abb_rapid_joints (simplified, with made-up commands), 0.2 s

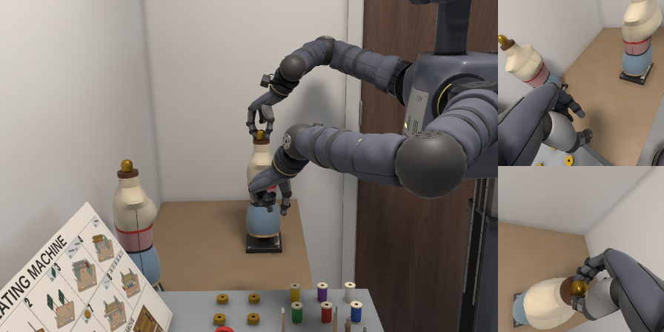R joints 112 52 -105 124 68 -96 108, 490 -237 354, 0 2 -100, 79 -62 -1, 19, tips 13 29 124, 24 64 125, 6 63 124, -10 42 56, -22 42 51. L joints 84 59 -93 122 75 -46 37, 459 120 263, -15 -21 -97, -82 57 0, 10, tips 14 -29 124, 15 -65 126, 6 -44 74, -10 -40 66, -21 -39 60. Torso joints 716. Base. Camera 487 1152 680, 3 -96 -29, -100 -2 -3
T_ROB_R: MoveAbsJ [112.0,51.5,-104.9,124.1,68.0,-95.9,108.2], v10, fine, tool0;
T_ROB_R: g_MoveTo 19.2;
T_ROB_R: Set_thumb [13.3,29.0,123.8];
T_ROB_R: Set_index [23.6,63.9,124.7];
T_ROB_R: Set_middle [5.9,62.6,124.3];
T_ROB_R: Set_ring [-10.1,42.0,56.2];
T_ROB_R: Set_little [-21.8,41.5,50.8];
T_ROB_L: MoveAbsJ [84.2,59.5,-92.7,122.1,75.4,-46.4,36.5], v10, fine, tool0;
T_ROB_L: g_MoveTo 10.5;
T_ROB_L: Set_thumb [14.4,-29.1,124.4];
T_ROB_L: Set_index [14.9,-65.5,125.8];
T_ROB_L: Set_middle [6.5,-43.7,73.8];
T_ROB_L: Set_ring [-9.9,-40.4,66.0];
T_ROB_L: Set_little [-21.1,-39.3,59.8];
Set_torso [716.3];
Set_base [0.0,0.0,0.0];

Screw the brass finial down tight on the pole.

T_ROB_R: MoveAbsJ [112.9,44.9,-106.6,119.0,73.8,-103.9,123.6], v150, fine, tool0;
T_ROB_R: g_MoveTo 5.2;
T_ROB_R: Set_thumb [14.2,31.0,123.3];
T_ROB_R: Set_index [23.6,63.3,124.8];
T_ROB_R: Set_middle [5.9,62.1,124.3];
T_ROB_R: Set_ring [-10.4,41.4,56.5];
T_ROB_R: Set_little [-21.4,41.6,50.6];
T_ROB_L: MoveAbsJ [84.2,59.4,-92.7,122.0,75.5,-46.4,36.4], v10, fine, tool0;
T_ROB_L: g_MoveTo 10.4;
T_ROB_L: Set_thumb [14.5,-29.4,124.4];
T_ROB_L: Set_index [14.7,-65.2,125.7];
T_ROB_L: Set_middle [6.3,-44.0,73.7];
T_ROB_L: Set_ring [-9.9,-40.5,65.8];
T_ROB_L: Set_little [-21.7,-39.1,59.1];
Set_base [0.1,0.0,0.0];
